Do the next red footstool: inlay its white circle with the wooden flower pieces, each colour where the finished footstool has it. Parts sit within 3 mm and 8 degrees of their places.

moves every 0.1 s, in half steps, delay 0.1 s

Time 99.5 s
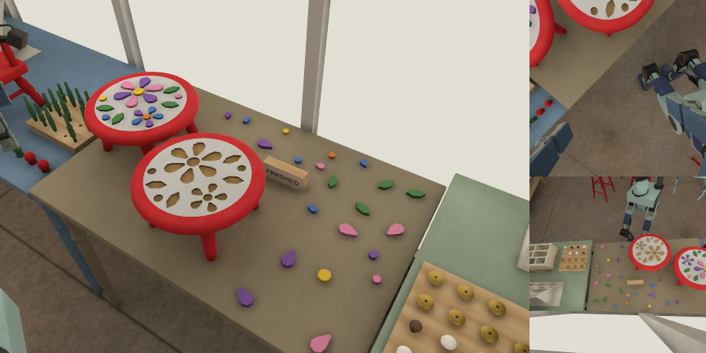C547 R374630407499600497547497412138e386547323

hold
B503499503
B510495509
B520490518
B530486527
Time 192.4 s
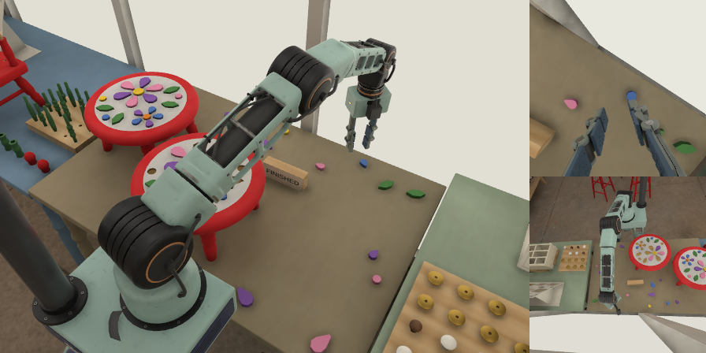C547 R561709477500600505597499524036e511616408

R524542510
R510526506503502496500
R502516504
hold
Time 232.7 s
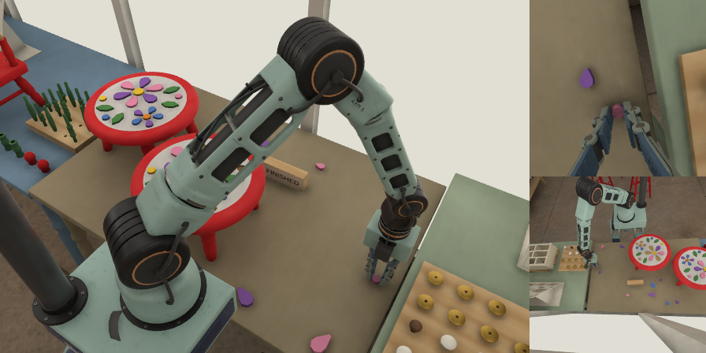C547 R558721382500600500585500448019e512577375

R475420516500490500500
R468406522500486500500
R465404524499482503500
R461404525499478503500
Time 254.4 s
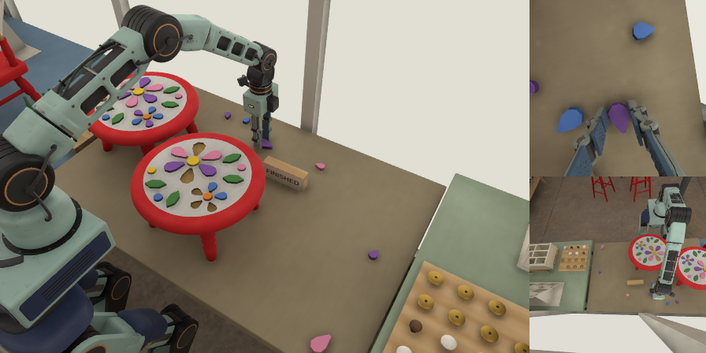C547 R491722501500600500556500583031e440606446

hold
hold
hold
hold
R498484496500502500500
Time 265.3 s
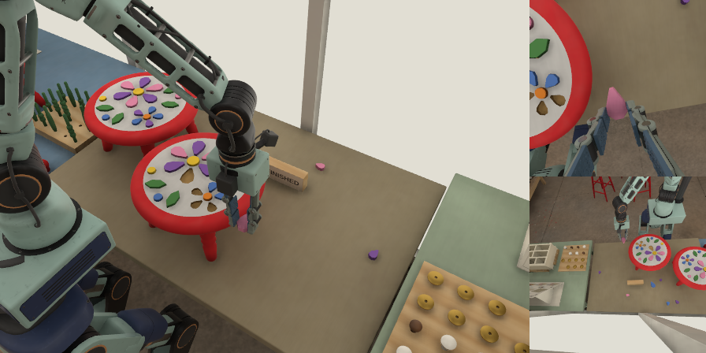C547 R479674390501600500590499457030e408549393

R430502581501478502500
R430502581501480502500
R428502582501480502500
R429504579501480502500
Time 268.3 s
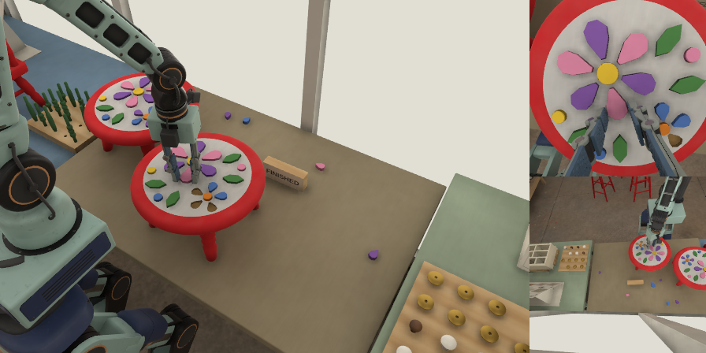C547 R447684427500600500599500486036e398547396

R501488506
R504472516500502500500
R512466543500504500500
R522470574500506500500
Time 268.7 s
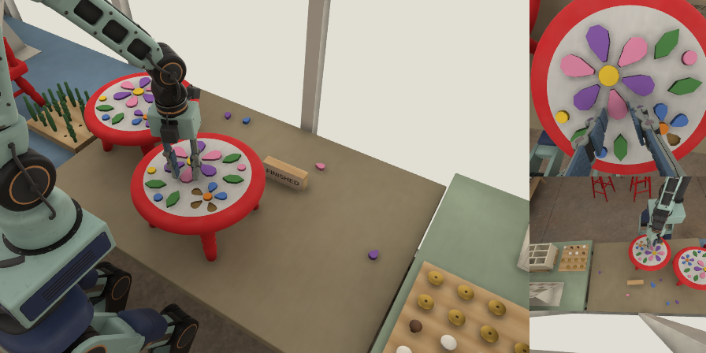C547 R447680430500600500599500485037e397547396

R529480596500510500500
R531490604500514500500e522520570
R530494606500516500500e521526577
R530498606502518499500
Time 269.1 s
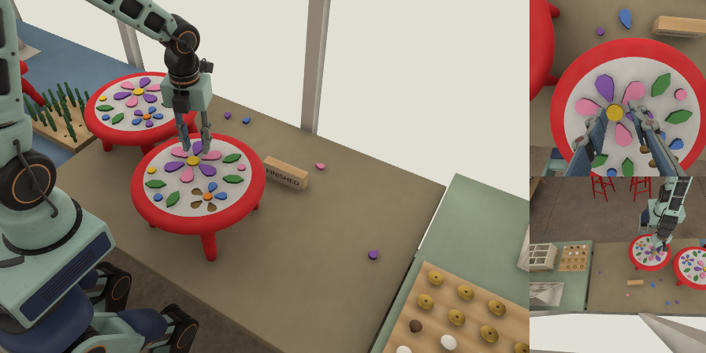C547 R454676451500600499597500477037e402551410

R531498604502520499500
R531500604502518499500
R531504608502518499500
R532508605502518499500
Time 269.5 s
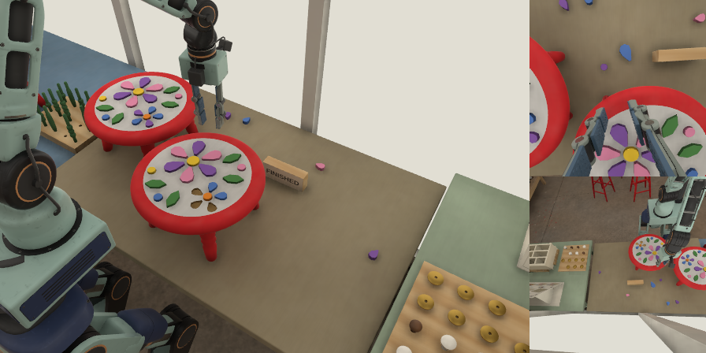C547 R461675474500600499593500463037e407560426

R531514604502518499500
R531522604502520499500
R529534600502520499500
R528544594504518498500
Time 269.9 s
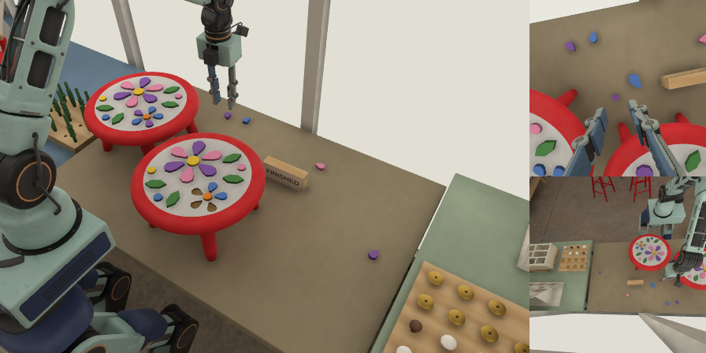C547 R466678495500600499587500451037e412570438

R527560588504518498500
R526574577504518498500
R523584563504518498500
R518592554502518499500
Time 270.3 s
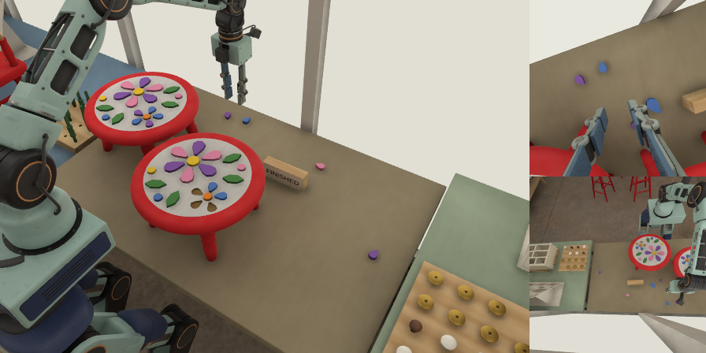C547 R472691514500600499580500440037e419590452

R516592546502516499500
R515588540504514498500
R512570530504510498500
R509550520504506498500
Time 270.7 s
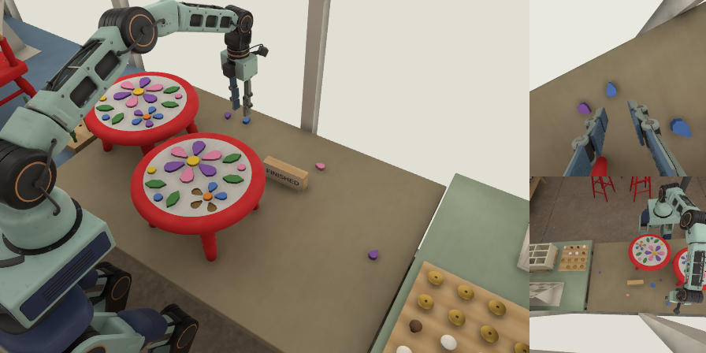C547 R475713525500600499571500430037e426617459

R506530511
R505516504
hold
R502502499500500500500
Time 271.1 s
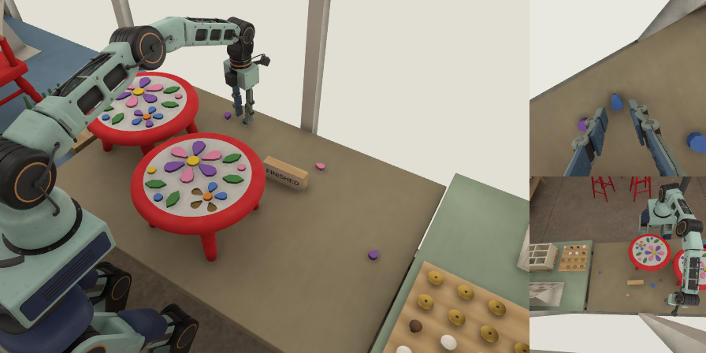C547 R476719527500600500570500428037e427622460

hold
hold
R501512502
R501522502
R503520501
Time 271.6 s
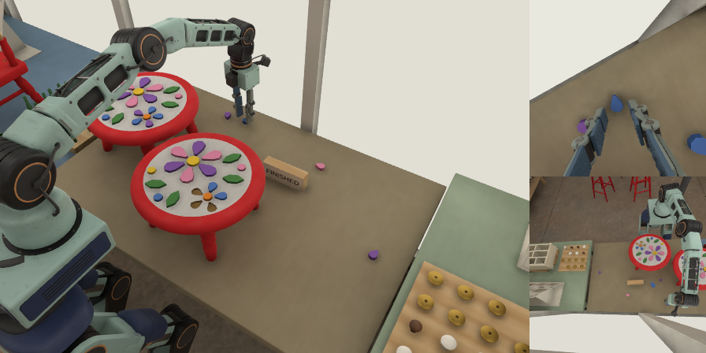C547 R476720527500600500570500428037e427624460

R501508502
hold
hold
hold
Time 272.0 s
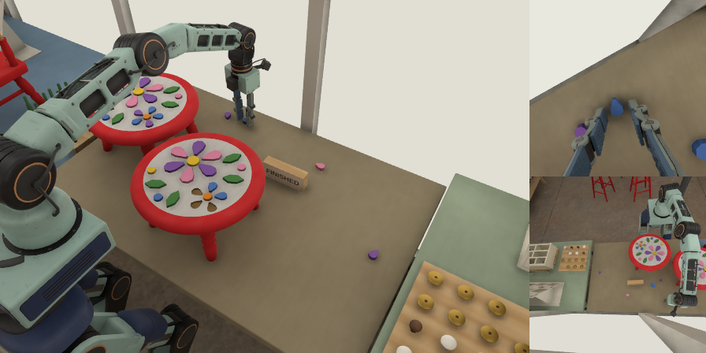C547 R476722528500600500570500428037e427625460

R500500500500500500463
hold
hold
hold
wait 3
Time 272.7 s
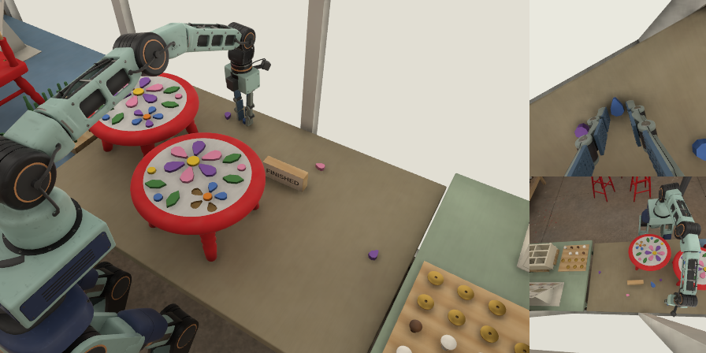C547 R476722528500600500570500428020e427625460

hold
hold
hold
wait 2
R500484496
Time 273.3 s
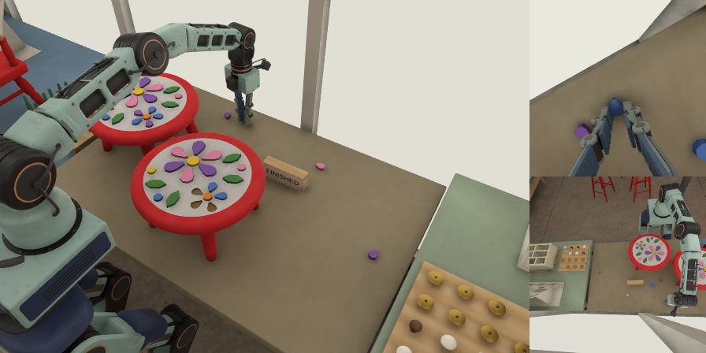C547 R476722528500600500570500428019e427625460

R499464489
R495438478
R493420465e472406490
R491406457e471398479
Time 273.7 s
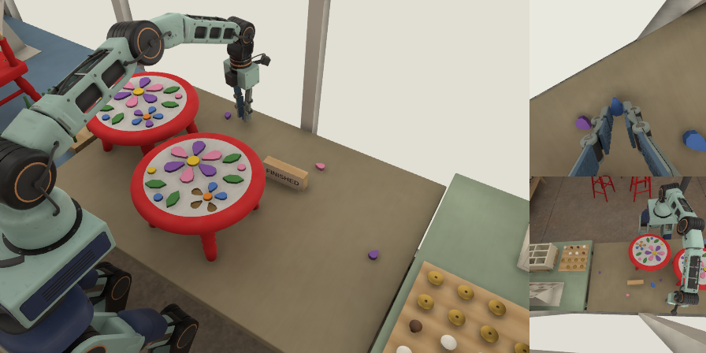C547 R476715525500600500570500428019e425615459

R490404453498502501500e476404472
R489404447
R489410442
R487416434498502501500
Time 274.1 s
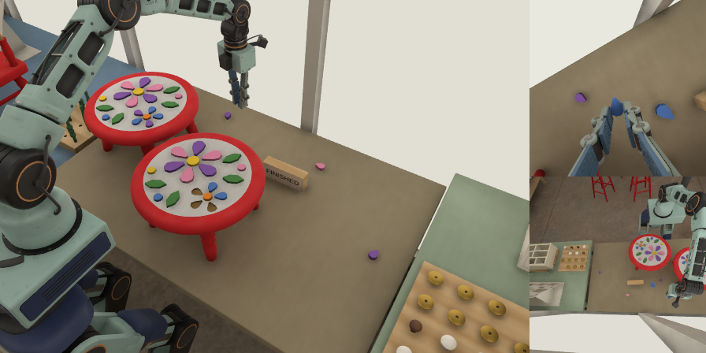C547 R474692513501600501569500428019e417588450

R486424423
R485438413496502502500
R484450407496502502500
R482462400498504501500
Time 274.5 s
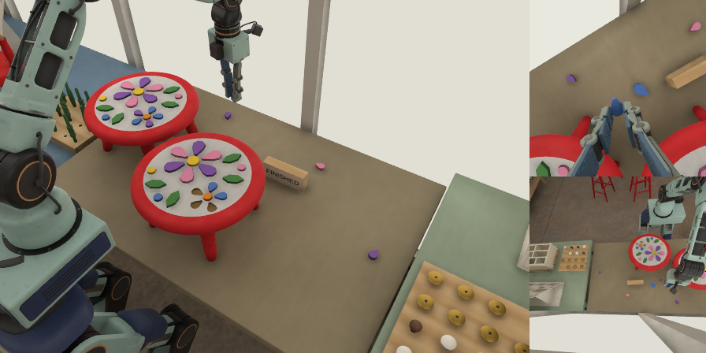C547 R470677496500600501568501427019e411569437

R481472397
R480484395
R480490392496502502500
R479496393
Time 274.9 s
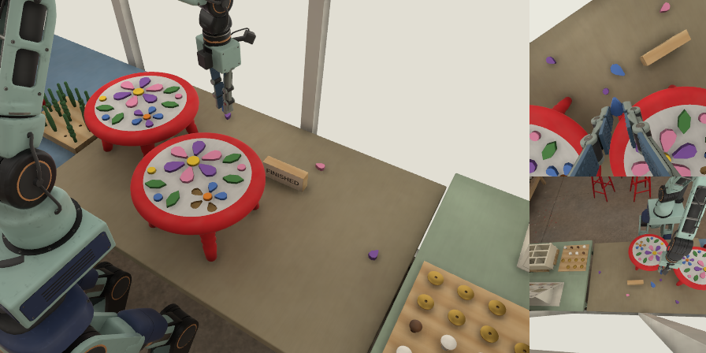C547 R466671476501600502567501426019e407559426

R481500394497502499500
R480502392
R480502392498502501500
R480504392
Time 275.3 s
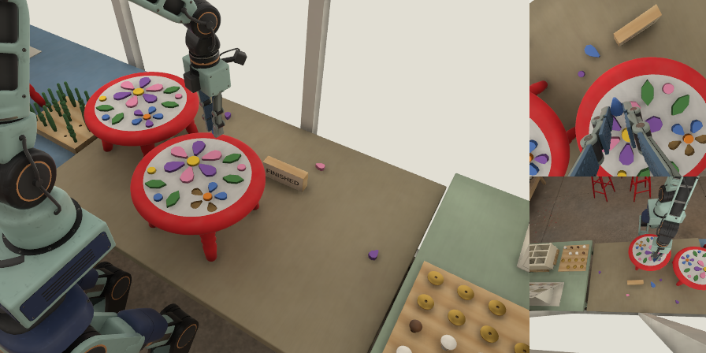C547 R461671449501600501566500425019e401550407

R480506395498502501500
R481508397498504501500
R481512397
R482518403
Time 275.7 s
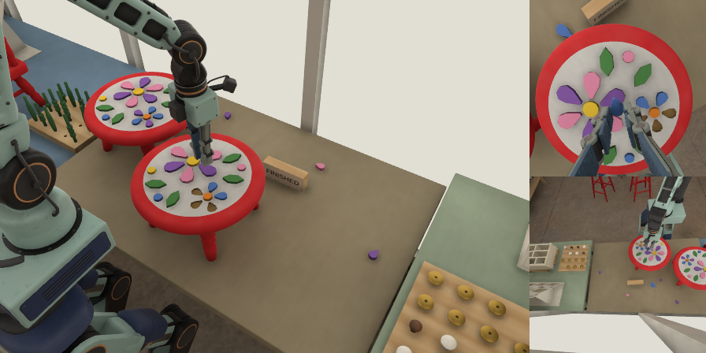C547 R457673426500600501564501423019e396546393

R484522411
R488520431
R491518455
R495516478
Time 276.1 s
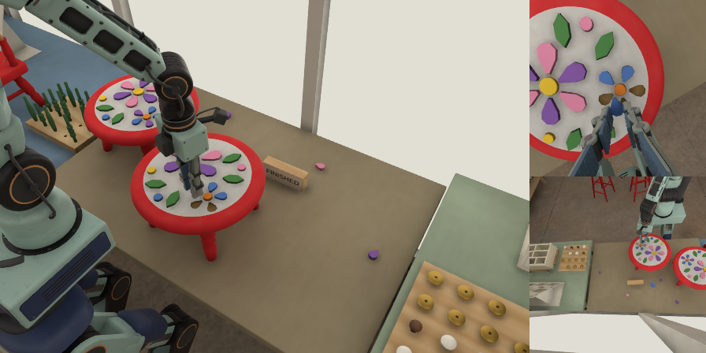C547 R454677409500600501564501423019e395545387

R499512494498502501500
R500506500
R501502502
hold
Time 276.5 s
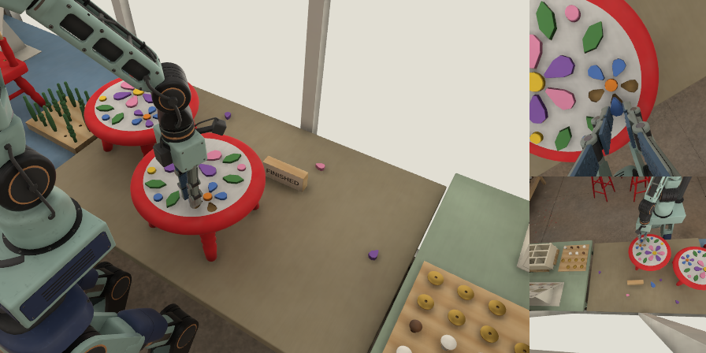C547 R453679407500600500563500423019e396545389

hold
R501506502
R503510501
R502512499
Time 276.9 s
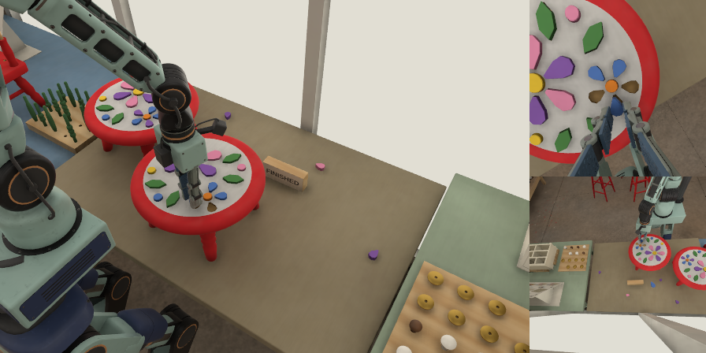C547 R453680407500600500563500423019e396546389

R500512500
R500510500
R500508500
R500508500
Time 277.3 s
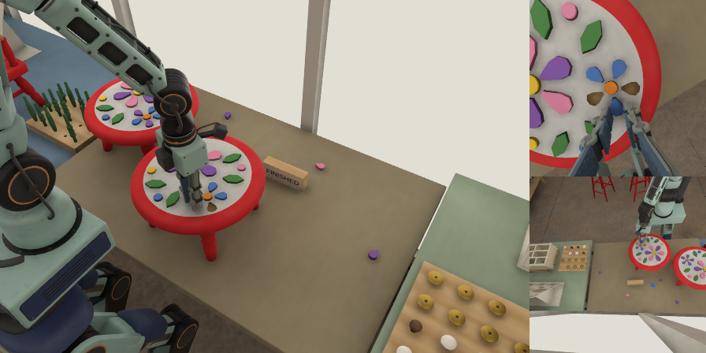C547 R454683407500600500563500423019e398546392

R500508500
hold
hold
R500500500500500500510
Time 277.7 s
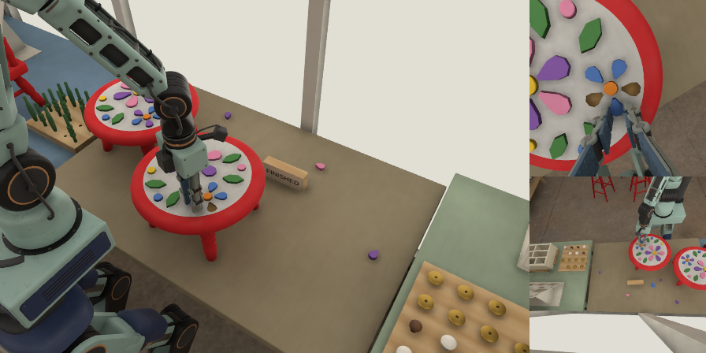C547 R453684407500600500563500423019e399546393

R500500500500500500507
hold
hold
R502500499
R506488499
